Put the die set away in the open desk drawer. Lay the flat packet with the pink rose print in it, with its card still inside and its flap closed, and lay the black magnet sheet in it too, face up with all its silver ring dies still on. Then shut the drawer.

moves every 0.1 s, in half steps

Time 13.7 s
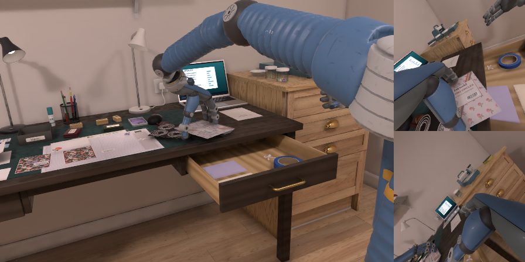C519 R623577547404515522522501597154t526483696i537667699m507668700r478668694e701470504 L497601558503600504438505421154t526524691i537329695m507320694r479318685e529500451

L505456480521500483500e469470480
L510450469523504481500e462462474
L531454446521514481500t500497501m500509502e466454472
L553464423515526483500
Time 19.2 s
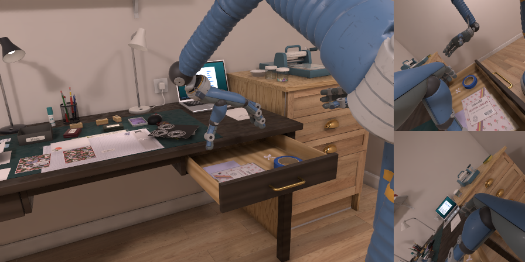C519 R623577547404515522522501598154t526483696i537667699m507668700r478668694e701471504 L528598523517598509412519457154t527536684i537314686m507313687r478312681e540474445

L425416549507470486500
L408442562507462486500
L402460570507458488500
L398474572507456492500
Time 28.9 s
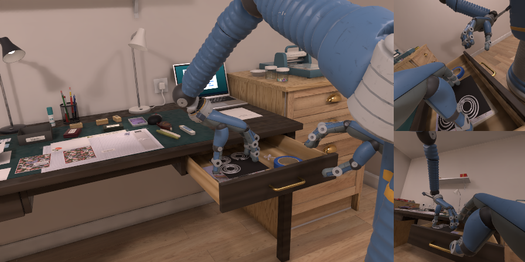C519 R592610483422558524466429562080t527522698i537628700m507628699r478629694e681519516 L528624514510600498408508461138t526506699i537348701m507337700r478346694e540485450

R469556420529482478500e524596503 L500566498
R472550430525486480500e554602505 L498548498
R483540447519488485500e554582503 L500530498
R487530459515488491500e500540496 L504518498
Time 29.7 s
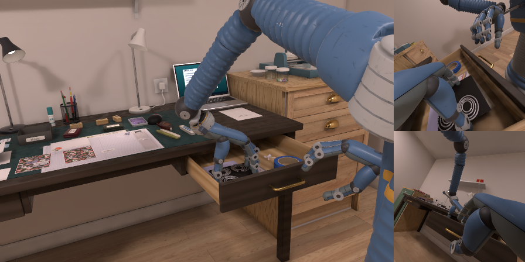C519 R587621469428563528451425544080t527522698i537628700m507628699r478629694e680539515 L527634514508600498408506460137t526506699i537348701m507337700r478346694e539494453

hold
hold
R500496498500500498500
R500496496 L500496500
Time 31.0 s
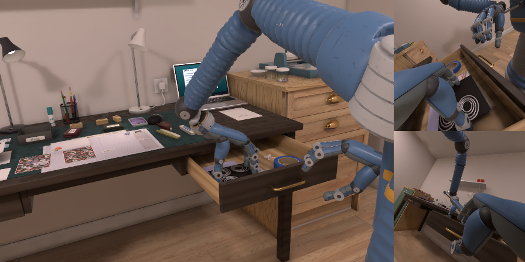C519 R587621469428564528451425544080t527522698i537628700m507628699r478629694e680538515 L527634514508600498408506460138t527506699i537348701m507337700r478346694e539494453

R495510482506496496500 L500494498t499502499i500497500m500497500r500497500
R495512478508496494500e490514495 Lt500503499i500496500m500496500r500496500
R492516474510496493500e498524496 L500492498t500504499i500496500m500495499r500495500
R492518474510496493500e504530496 L502490498t500508498i500489498m500495499r500488499
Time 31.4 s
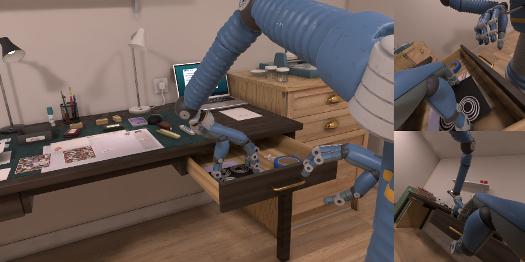C519 R586624465430565530447425539080t527522698i537628700m507628699r478629694e678541515 L527634514508600498408506460147t526510698i537343701m507332699r478341694e539494453

R493518476510496493500e504528496 L502480498502500498500t500508497i500489497m500497499r500488499
R493520476510496493500e498524496 L502462498504500498500t500506498i500492498
R493520478508496494500 L500440498504500496500t500503499i500496499
R493522480508496494500 L498412498506500494500
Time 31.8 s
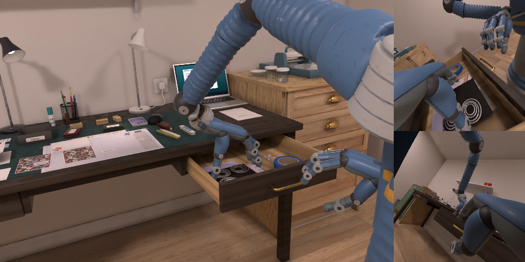C519 R584628462432566532443425534080t527522698i537628700m507628699r478629694e677547513 L527627514509600500409509460154t526518696i537331698m507330699r478330693e539490451

R495524484506496496500 L498392496507500490500
R495526488506498496500 L498376496509498489500
R496528492504498496500 L496374498509498489500
R496530494 L486374505507496488500e476448467
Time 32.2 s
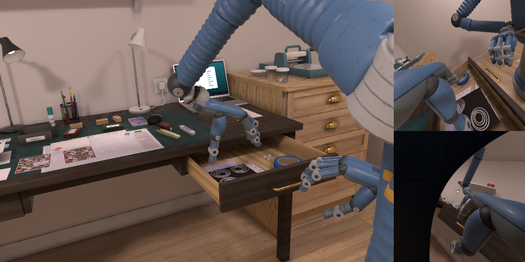C519 R583633460433567533441425531080t527522698i537628700m507628699r478629694e673550512 L527607515515599507410516460154t526518696i537333699m507330699r478330693e539477446

R498530498502498498500 L469380512507492488500t500501500e462462468
R498528500 L447394525507486488500e446480471
R498528502 L428410536507480488500
R498528502 L413430547507476488500
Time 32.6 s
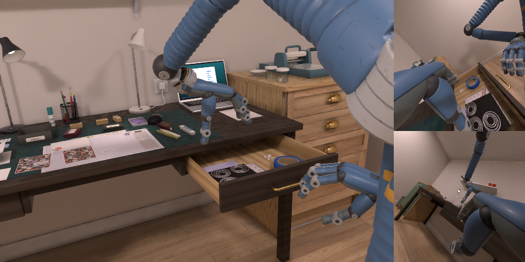C519 R583638460433567533440425530080t527522698i537628700m507628699r478629694e672553511 L518589520521597513415524453154t526519696i537333699m507330699r478330693e533469440

R498530504 L405442552507472490500
R500528504 L401450554507470490500
R500526504 L401452554507468492500
R500524502 L409456550508472494500
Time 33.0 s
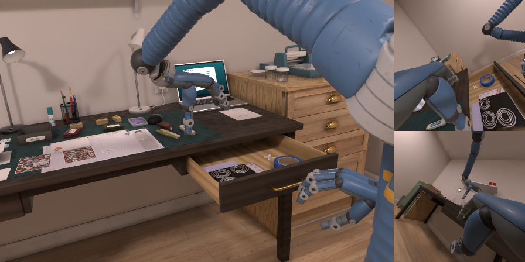C519 R582644461433567533440425530080t527522698i537628700m507628699r478629694e672556510 L501581529525595519426531441154t526519696i537333699m507330699r478330693e522473437

R500522502 L420462543506474496500
R500516504 L440470534506480498500
R502510502 L455478525504484498500
R502504502 L477486515
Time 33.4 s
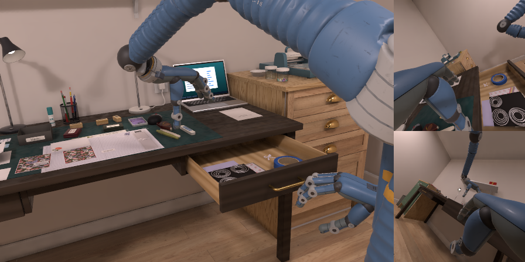C519 R582647462433567533440426530080t527522698i537628700m507628699r478629694e672559509 L491576535525594524434534434154t526519696i537333699m507330699r478330693e516476435

R502502500
hold
hold
hold
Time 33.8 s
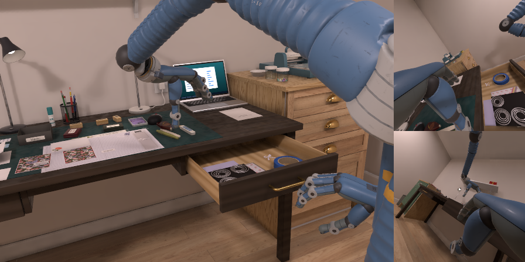C519 R582647462433567533440426530080t527522698i537628700m507628699r478629694e672559509 L490576536524594525434535433154t526519696i537333699m507330699r478330693e515476435

hold
L502496498
hold
R502496500 L504494500
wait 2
R498498508500502500500 L504496498
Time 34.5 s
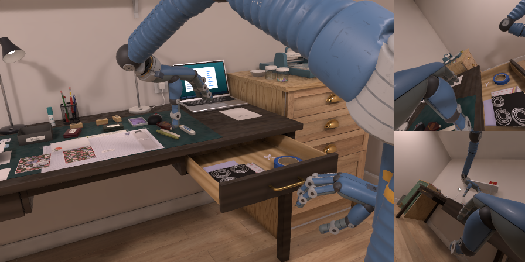C519 R582647462433567533440426530080t527522698i537628700m507628699r478629694e672559509 L490575536524594525434535433154t526519696i537333699m507330699r478330693e515476435

R493498518
R488496527500504500500
R486496529500504498500
R482494537500506498500
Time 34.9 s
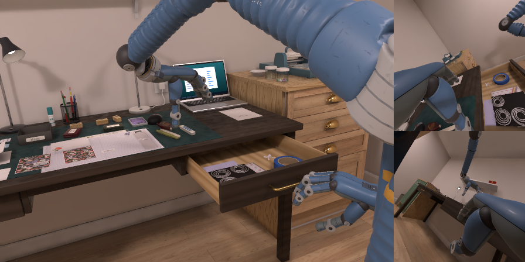C519 R580647466434567534440426531080t527522698i537628700m507628699r478629694e672557510 L490575536524594525434535433154t526519696i537333699m507330699r478330693e515476435

R479496545500506498500
R470496562498510498500
R459498583496514496500e509468511
R450496597494518494500r497505501e511462513
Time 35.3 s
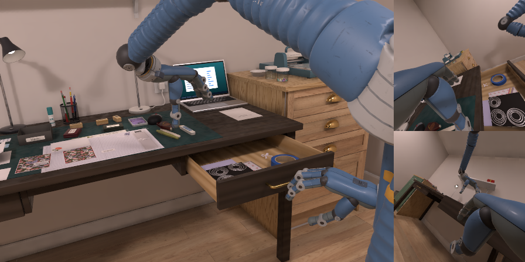C519 R576646474437567538442426534080t527522698i537628700m507628699r480625693e672554510 L490575536524594525434535433154t526519696i537333699m507330699r478330693e515476435

R448496603492520493500r496506501
R446494605490520493500r496507501
R446494607490520493500r496507501
R446492607490522495500r496506501
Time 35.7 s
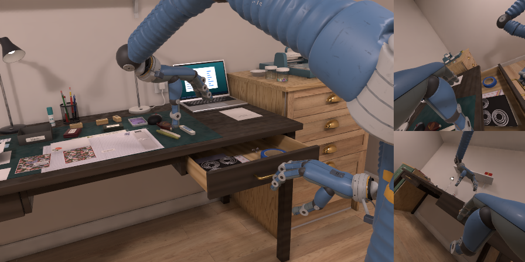C519 R567646490444571543443430543080t527522698i537628700m507628699r479627694e671549512 L490576536524594525434535433154t526519696i537333699m507330699r478330693e515476435

R447494609492522494500r496506500e496470506
R449494609492522494500r496506500e496476504
R449494611492522494500r496506500e492478502
R449492611490522495500e490480501
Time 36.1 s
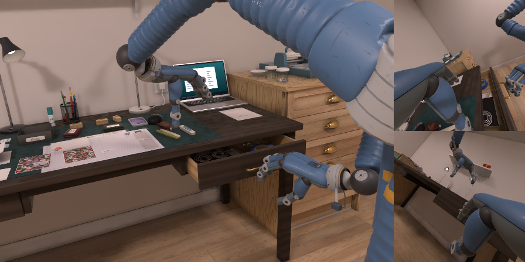C519 R558646507453574548447433551080t527522698i537628700m507628699r479628693e668546512 L490575536524594525434535433154t526519696i537333699m507330699r478330693e515476435

R451492611490522497500r495506501
R456492603490520497500r496506501 L502496498
R461494591492518498500r497506501
R468494574492514498500
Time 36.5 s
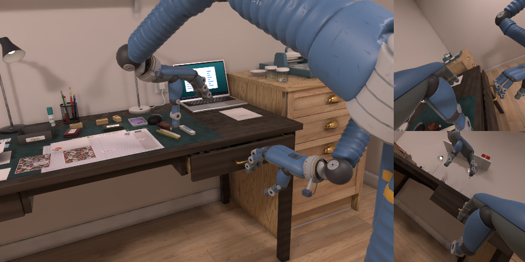C519 R550645523461577550451436560079t527522698i537628700m508627699r476629694e665543511 L490576536524594525434535433154t526519696i537333699m507330699r478330693e515476435

R478494559494512498500m499502501r499505500
R485496547
R492496535496506498500m498503501r500504500
R495496524m498504501r501503500 L504496500
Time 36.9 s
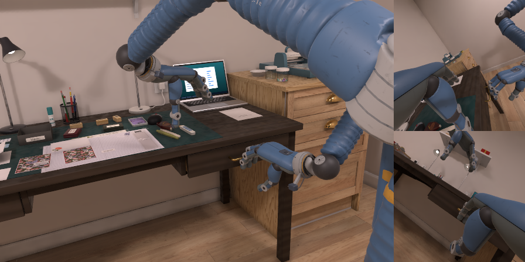C519 R547645530464578551454437563079t527522698i537628700m508625699r476630694e662542510 L490575536524594525434535433154t526519696i537333699m507330699r478330693e515476435

Rm498505501
Rm498506501
Rm498507501r501502500
Rm497508501
Rr501501500
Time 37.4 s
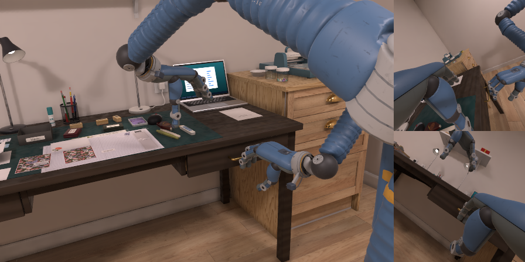C519 R546645530464578551454437563078t527522698i537628700m507625699r477631694e662542510 L490575536524594525434535433154t526519696i537333699m507330699r478330693e515476435

R501496516m497509501r501501500
R501496518
R501496520m498510501r501500499
R499496522m498511501 L502496498
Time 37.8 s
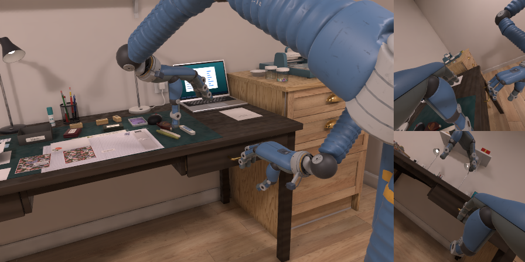C519 R546645531464578551454437563079t527522698i537628700m507625699r478631693e662542510 L490575536524594525434535433154t526519696i537333699m507330699r478330693e515476435

R499496522r500499500
R499496522m498511501r500498500e506504502
R499496520m498512501
R501496520
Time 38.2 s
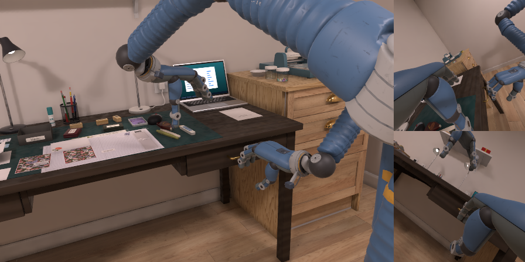C519 R545645533464578551454438563079t527522698i537628700m507626699r478629693e662542510 L490575536524594525434535433154t526519696i537333699m507330699r478330693e515476435

R499496520
R499494520m499512501
R499494522
R499494522
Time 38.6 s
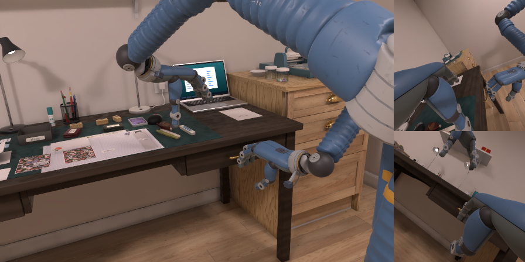C519 R545645534464578551454438563080t527522698i537628700m507627700r478629693e662542510 L490575536524594525434535433154t526519696i537333699m507330699r478330693e515476435

R499494522
R499494520
R497494522
R497494524
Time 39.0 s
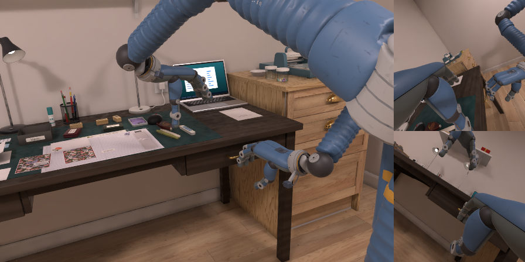C519 R544645535464578552454437563079t527522698i537628700m507625699r478629693e662543510 L490575536524594525434535433154t526519696i537333699m507330699r478330693e515476435

R502498498500500500500m498514501
R504498498
Rm498516501
hold
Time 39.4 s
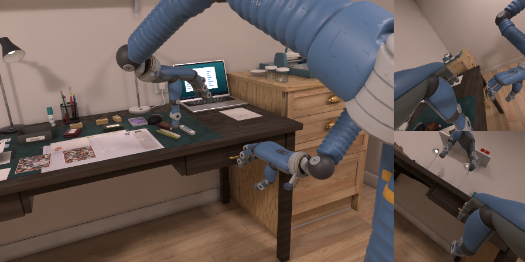C519 R545646534463577552454436562082t527522698i537628700m506631700r478629693e661543510 L490576536524594525434535433154t526519696i537333699m507330699r478330693e515476435

Rm499509501
Rm499508501
R502494504t500493500i500507500m500514500r500507500
R506494494t500485500i500515500m500523499r500515500
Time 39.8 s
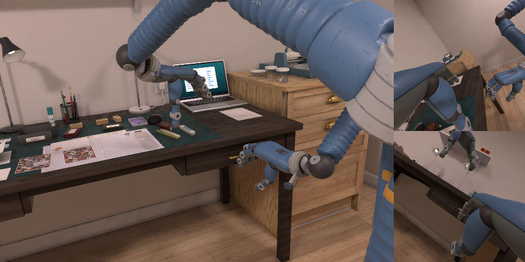C519 R545646533464577552454437562089t527518698i537632700m506635700r478633693e661543510 L490575536524594525434535433154t526519696i537333699m507330699r478330693e515476435

R513494477t500481500i500518500m500530498r500519500
R523494453m500526498
R532486432496500496500e504498502
R539470411490500493500e512482507
